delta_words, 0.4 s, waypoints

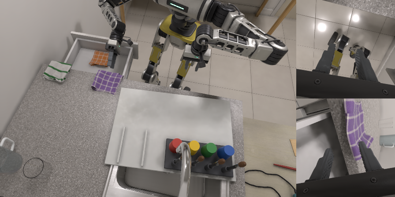R -173 829 627, -18 44 -88, -9 -90 -43, 50. L 231 745 557, 0 100 0, -98 0 20, 39. Base. Camera 1011, 3 89 46, 100 -3 0

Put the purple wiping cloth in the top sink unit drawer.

R left 7 down 3 near 34 L right 0 B500500500
